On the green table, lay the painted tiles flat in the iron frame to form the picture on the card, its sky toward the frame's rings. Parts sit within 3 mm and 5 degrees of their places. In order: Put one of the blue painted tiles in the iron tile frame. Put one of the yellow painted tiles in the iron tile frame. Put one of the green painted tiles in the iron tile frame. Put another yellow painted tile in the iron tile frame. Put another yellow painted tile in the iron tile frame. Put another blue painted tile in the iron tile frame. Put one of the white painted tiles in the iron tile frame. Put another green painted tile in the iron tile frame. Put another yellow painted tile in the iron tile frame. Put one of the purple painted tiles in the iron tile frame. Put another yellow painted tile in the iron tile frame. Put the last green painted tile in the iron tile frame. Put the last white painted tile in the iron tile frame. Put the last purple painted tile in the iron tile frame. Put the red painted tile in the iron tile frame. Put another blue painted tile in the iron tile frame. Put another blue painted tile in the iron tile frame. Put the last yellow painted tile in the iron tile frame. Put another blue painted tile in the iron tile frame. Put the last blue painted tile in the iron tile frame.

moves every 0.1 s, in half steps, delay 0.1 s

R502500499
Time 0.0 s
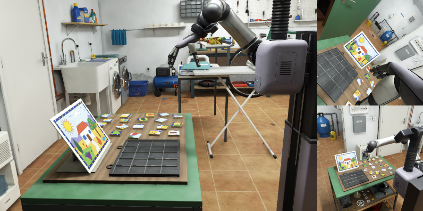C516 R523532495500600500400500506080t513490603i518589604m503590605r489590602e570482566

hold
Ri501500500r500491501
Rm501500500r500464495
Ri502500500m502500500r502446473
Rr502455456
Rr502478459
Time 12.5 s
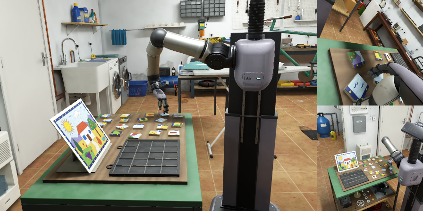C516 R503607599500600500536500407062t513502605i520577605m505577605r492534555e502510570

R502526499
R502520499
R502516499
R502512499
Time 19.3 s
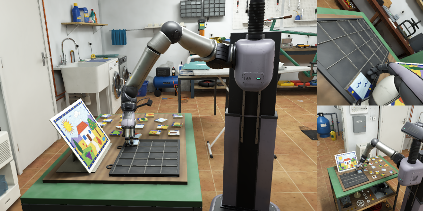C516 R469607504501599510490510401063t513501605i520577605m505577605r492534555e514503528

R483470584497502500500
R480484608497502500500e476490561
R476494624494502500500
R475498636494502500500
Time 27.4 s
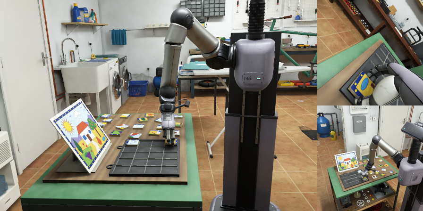C516 R509610501501600510492510401045t513509605i520567605m506567605r492536547e524492524

hold
Rt500506500i500497500m500497500
Rt500501500i500500501m500499500
Rt500498500i500502500m500502500
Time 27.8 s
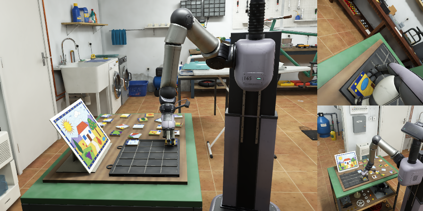C516 R509610501500600510492510401046t513509605i520567605m506567605r492536547e524492524

Rt500497500i500503500m500503500
Rt500496500i500504500m500504500
Rt500493500i500508500m500509500r500499502
Rt500495500m500507500r500499504
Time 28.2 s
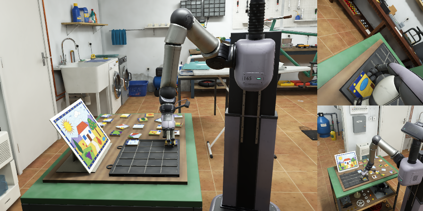C516 R509610501501600510492510401052t513506605i520570606m506570605r492536547e524492524

Rt500497500r500498505
Rm500503500r500499505
Rr500500504
Rr500500503
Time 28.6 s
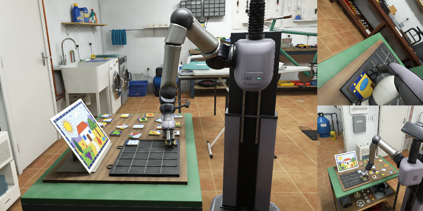C516 R509610501501600510492510401063t513501605i520577606m506576605r492534552e524492524

hold
R503490500m499501500
R503476500
R504462510500494500500
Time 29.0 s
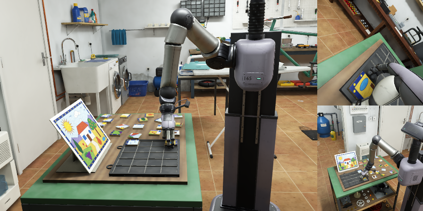C516 R509610501501600510492510401063t513501605i520577606m506578605r492534555e524492524

R506454529498484501500m500499500
R510460557497470500500
R515472585497456500500
R518486609497442500500
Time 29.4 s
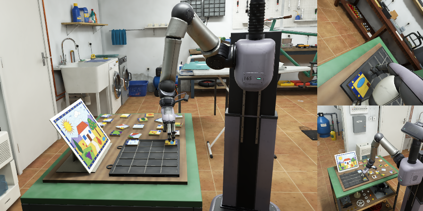C516 R509603505499600509500509400063t513501605i520577606m505577605r492534555e525486530

R519494626497432500500
R523496636497426497500
R524498643497424497500
R524498646497422497500e470522518
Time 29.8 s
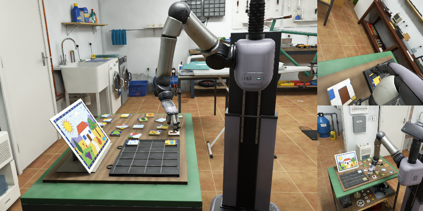C516 R512601525496600506537507407063t513501605i520577606m505577605r492534555e522485537

R524500646497422497500e469526519
R522500645499422496500e469528516
R522500645499422496500e471530515
R521500646499420496500e471532515
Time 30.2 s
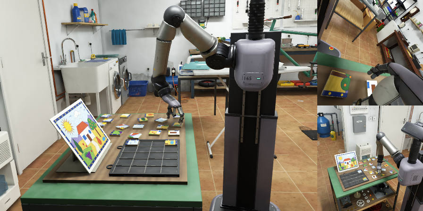C516 R516601550496600502574504433063t513501605i520577606m505577605r492534555e517489540

R521502646500420494500e469534516
R520508639502424496500e467542508
R517516626502430496500e465558490
R515524606500442497500e467564486
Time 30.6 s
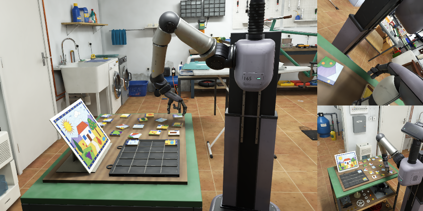C516 R520602574498600500596501473063t513501605i520577606m505577605r492534555e512494543

R510526582502456499500e472560492
R507522554502470499500e479544497
hold
R504506510
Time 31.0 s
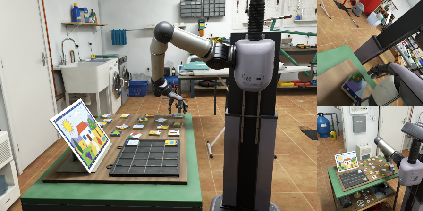C516 R522606589500600499600500501063t513501605i520577606m505577605r492534555e507504542

R501502502501498502500
hold
hold
R502512499
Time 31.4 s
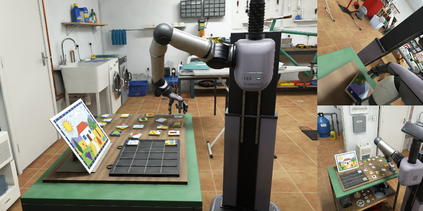C516 R522607591500600500600500504063t513501605i520577606m505577605r492534555e506505542

R503524500
R503528500
R502522499
R502512499
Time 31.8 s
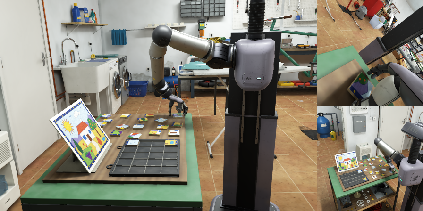C516 R522610591500600500600500504063t513501605i520577606m505577605r492534555e505507543

hold
hold
hold
Rt500502500i500497500m500496500
Rt500510500i500489500m500489500
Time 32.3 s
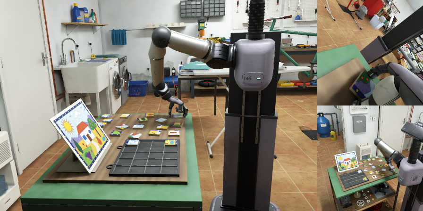C516 R522612591500600500600500504063t513501605i520577606m505577605r492534555e504508544

hold
Rt500510500i500496500m500495500
Rt500498500i499500500
Rt500502500i499498500m500498500
Rt500506500i499495500m500495499r500500498
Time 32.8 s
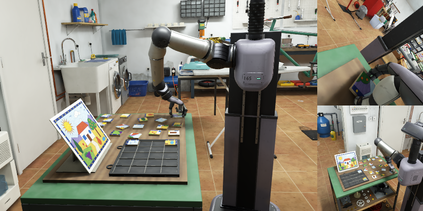C516 R522612591500600500600500504049t513507605i520569606m505569606r492534555e504508544

Rt500510499i500494499m500494498
Rr500500497
Rt501511499i500494499m500494499
R502496499t501512499r500500498
R502488499r500500498
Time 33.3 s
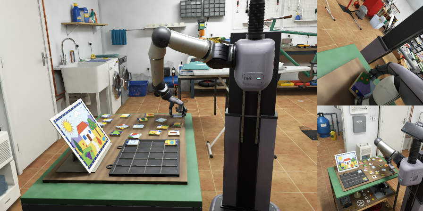C516 R522612591500600500600500504046t513508605i520567605m505567605r492534552e504508544

R502476496m500494499r500500498
R494464481498510501500
R484456461500522503500r500500498
R471458430500538503500
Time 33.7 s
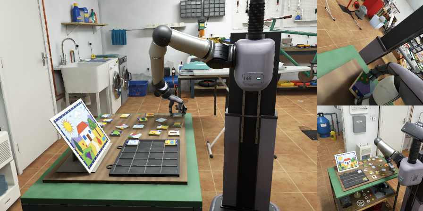C516 R522609590500600500600500503045t513508605i520567605m505567605r492534550e506506542

R460464405501552502500e529468467
R450474384500564503500r500501499e528470471
R445482370501572504500e527472476
R440490361501576504500
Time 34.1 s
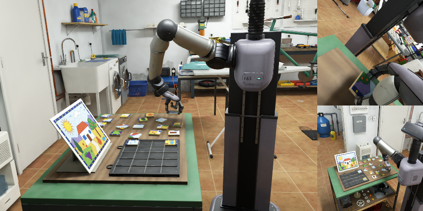C516 R515603576498600501597502476045t513508605i520567605m505567605r492534549e511501536

R439494357501578504500
R439496357500578503500r500501499
R439498357500580503500e523486478
R439498357503580503500e523486478
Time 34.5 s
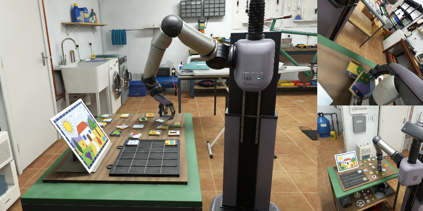C516 R505601553497600504577505436045t513508605i520567605m505567605r492535548e515497531

R437498357503580503500
R438498355503580503500
R441500358503578503500
R444504368501574502500
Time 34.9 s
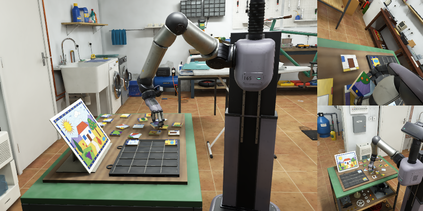C516 R494601529498600507540508409045t513508605i520567605m505567605r492536547e520495526

R449512383501566502500
R460520408501552502500
R472524431501540502500
R483518459
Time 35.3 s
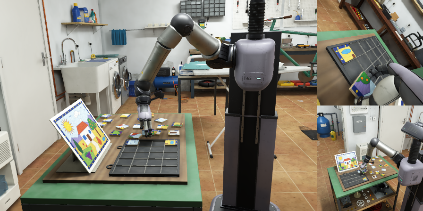C516 R485603508500600509502509400045t513508605i520567605m505567605r492536547e524498519

R494508481498512501500
R498502494498504501500
hold
R501498502
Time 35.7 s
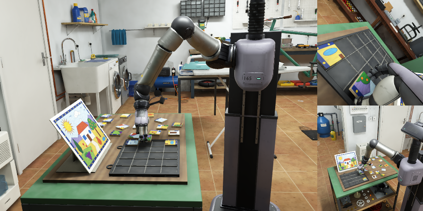C516 R483606503501600509492509401045t513508605i520567605m505567605r492536547e524500517

hold
R503504500500500503500
R503516500500500506500
R503522500501500507500e490512504
R501520502
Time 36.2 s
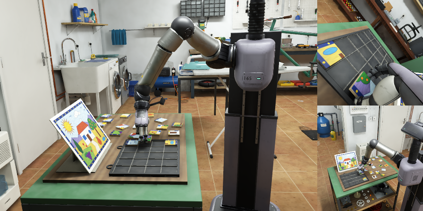C516 R483607503500600509491509401045t513508605i520567605m505567605r492536547e524500517

R503514500
R501506502
hold
hold
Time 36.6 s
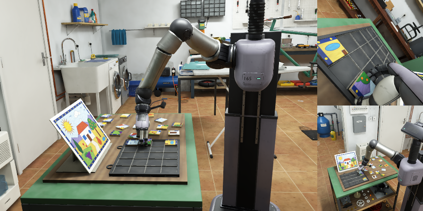C516 R482610503498600510491509401045t513508605i520567605m505567605r492536547e522502518

Rt500506500i500497500m500497500
Rt500499500i500499500m500499500
Rt500498500i500502500m500502500
Rt500497500i500503500m500503500
Rt500497500i500505500m500504500
Rt500494500i500509500m500509500r500499502
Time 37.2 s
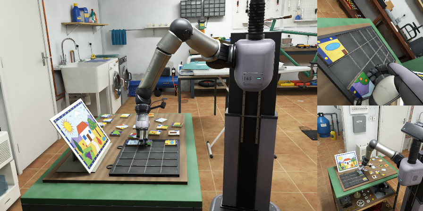C516 R482610503498600509491509401050t513506605i520569605m505569605r492536547e522502518

R503498500t500496500r500499504
Rr500499504
Rr500499505
Rr500499504
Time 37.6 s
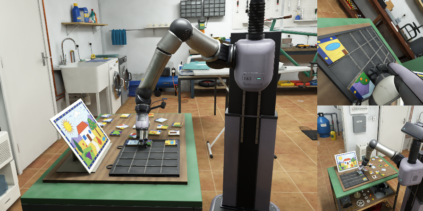C516 R482610503498600510491509401063t513501605i520577605m505577605r492534551e522502518

Rr500499504
Rr500500502
R503490500
R503474500
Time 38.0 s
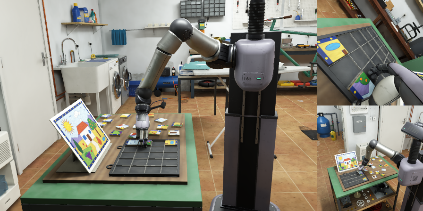C516 R482610503498600510491509401063t513501605i520577605m505577605r492534555e522502518

R502462511500504500500
R502454530500512500500
R501460560497526500500
R501472589497538500500
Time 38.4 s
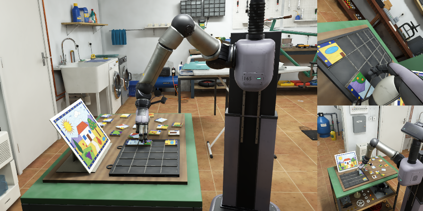C516 R483604506498600509487509401063t513501605i520577605m505577605r492534555e524498519

R503486616497550500500
R503494635497558500500
R504498648496564501500
R503498653496568501500
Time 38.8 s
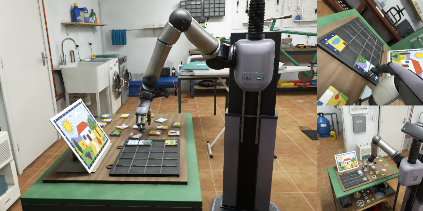C516 R483601526501600507459507409063t513501605i520577605m505577605r492534555e522493526

R503498653496568501500
R503498653496568501500
R505500652497568503500
R506500654498568501500
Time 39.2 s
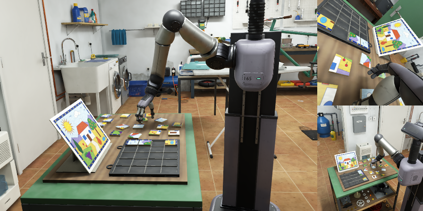C516 R483601552502600503426504433063t513501605i520577605m505577605r492534555e516492535

R505500655500568503500
R503502653498568504500
R504508645498564504500
R505516634498558504500
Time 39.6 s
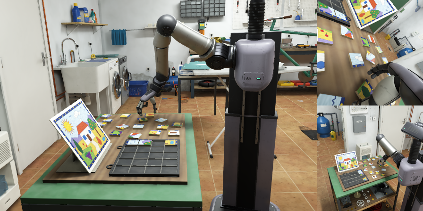C516 R483602578502600501406502467063t513501605i520577605m505577605r492534555e510496545

R505522612500550503500
R504526587500538503500
R503522556501526502500
R502514530
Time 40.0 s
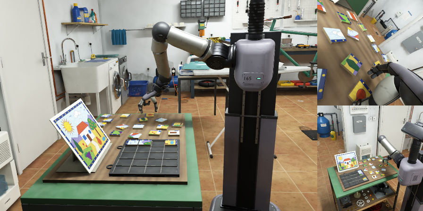C516 R484606597500600499400500494063t513501605i520577605m505577605r492534555e505503555

hold
hold
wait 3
R502498496
hold
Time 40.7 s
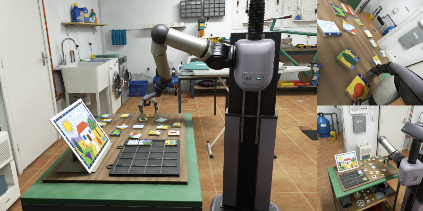C516 R484607599500600500400500498063t513501605i520577605m505577605r492534555e503505557

R500498497
R500498497
hold
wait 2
R503510500
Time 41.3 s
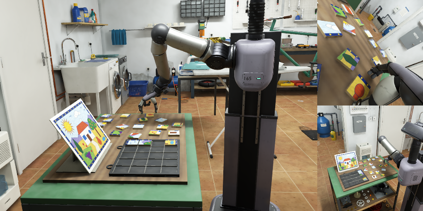C516 R483607599500600500400500498063t513501605i520577605m505577605r492534555e504505557

R501522502
R501526502
R503522500
R502512499
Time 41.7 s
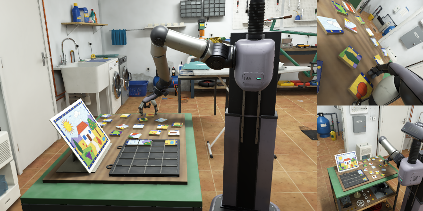C516 R483610599500600500400500498063t513501605i520577605m505577605r492534555e503507559

hold
hold
hold
Rt500503500i500495500m500496500
Rt500511500i500488500m500489500
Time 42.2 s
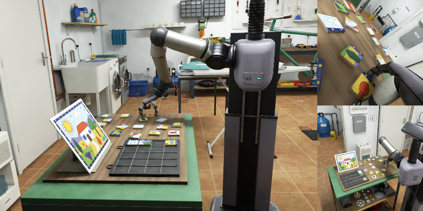C516 R484612599500600500400500498063t513501605i520577605m505577605r492534555e502508560

Ri500489500m500489500
Rt500509500i500495500m500495500
Rt500499500
Rt500503500i499498500m500498500
Rt500508499i499495500m500496499r500500498
Rt501511499i499494500m500495499
Rr500500497
Rt501512499i500493499m500493499
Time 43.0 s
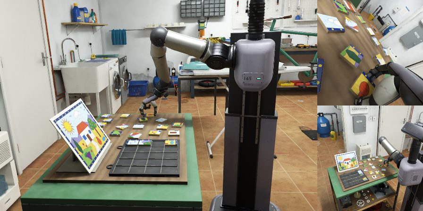C516 R484612599500600500400500498046t513509605i520568606m505568605r492534554e502508560

R502496499i500492499r500500498
R502488499r500500498
R502474496500498500500r500500498
R505464485498490501500
R509458468498476501500i499493499r500500498
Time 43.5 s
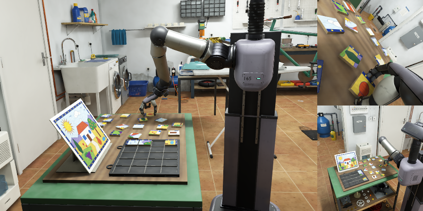C516 R483610599500600500400500498045t513509605i520567605m506567605r492534551e503507559

R514460449498460501500
R516464430501446502500
R520474414500432503500r500501498e515476471
R524482402500424503500e515478471
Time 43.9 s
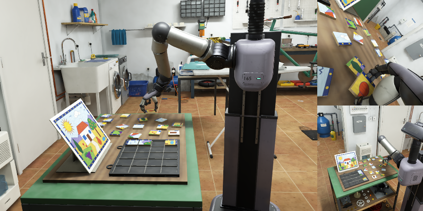C516 R485603592499600500402499478045t513509605i520567605m506567605r492534549e505503554

R524490397497418503500
R525494394497418503500
R525498394497416503500r500501499
R525498394498416501500
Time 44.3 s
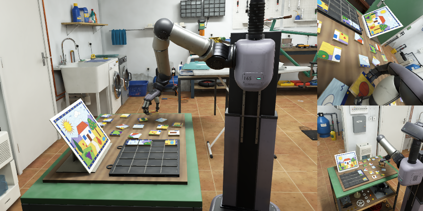C516 R489601575498600498422497437045t513509605i520567605m506567605r492535547e507499548

R525498394497416500500
R526498396497418500500
R526498396496418501500
R525498394496418501500e523492456
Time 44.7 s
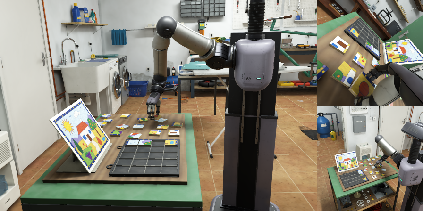C516 R493601557499600497462496408045t513509605i520567605m506567605r492536546e510498541

R525498394497416500500e524494455
R525498394497416500500
R525498394497418500500
R525498394497418500500
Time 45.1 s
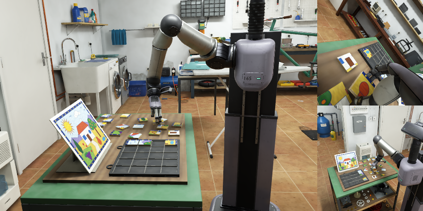C516 R497601538501600495511495401045t513509605i520567605m506567605r492536546e515497532

R526498396496418498500
R524498397496418498500
R523498395497418497500
R525498394499418498500
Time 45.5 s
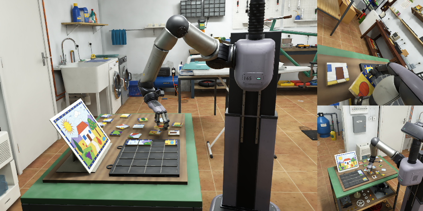C516 R501601520504600494556493418045t513509605i520567605m506567605r492536546e520499522

R525500394499418498500
R526500396497418497500
R524506402497424497500
R522512415497432497500
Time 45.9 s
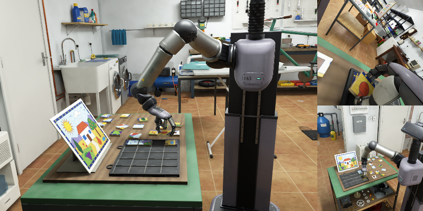C516 R504601502508600496588491454045t513509605i520566605m506567605r492536546e526504512

R518518432499448498500
R513522451499462498500
R509516471498478501500
R505508488498490501500
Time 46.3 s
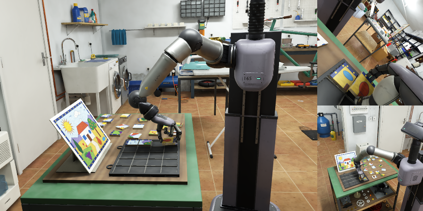C516 R507604489511599499599489487045t513509605i520566605m506567605r492536546e530512506

hold
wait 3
R501498502500500500500
R503498503
hold
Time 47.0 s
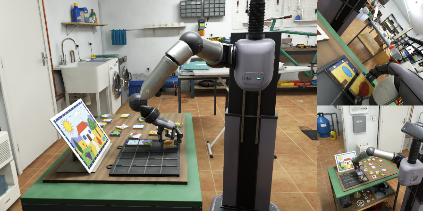C516 R508606488510599499599490491045t513509605i520566605m506567605r492536546e530514505

R503496503
hold
hold
hold
R504510502498500501500
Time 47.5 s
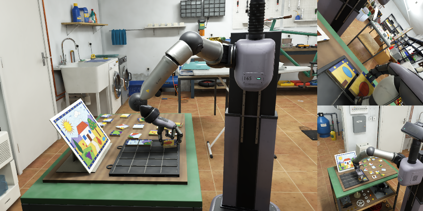C516 R508605488510599499599490491045t513509605i520566605m506567605r492536546e530514505

R507520502496500501500
R505524503
R504520502t500512499i500494500m499494499
hold
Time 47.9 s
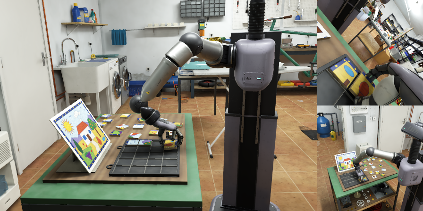C516 R508608488510599497599490491045t513509605i520566605m506567605r492536546e530515505

hold
hold
hold
Rt500506500i500497500m500497500
Rt501500500i500500499m500499500
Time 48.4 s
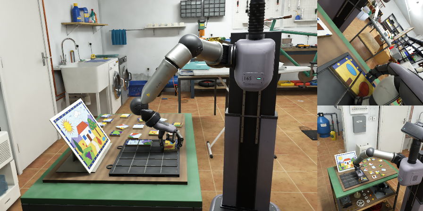C516 R508610488510599497599490492045t512509605i520567606m505567605r492536546e529516505

Rt500498500i500502500m500501500
Rt500497500i500503500m500503500
Rt500497500i500504501m500504500
Rt500493500i500509500m500509500r500499502
